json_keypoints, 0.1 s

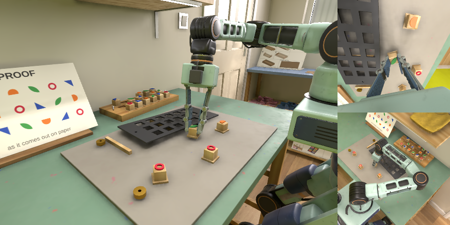R 336 218 50, -6 20 -98, -96 -29 0, 25. Base. Camera 27 672 301, 63 -69 -36, -74 -67 0
{"arm": {"points": [343.0, 193.6, 167.3, 357.6, 224.0, 50.0, 314.9, 211.1, 49.8]}, "base": [0.0, 0.0, 0.000]}

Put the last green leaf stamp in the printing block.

{"arm": {"points": [351.0, 191.9, 193.1, 361.1, 220.6, 75.8, 328.5, 211.4, 75.6]}, "base": [0.1, -0.1, 0.000]}
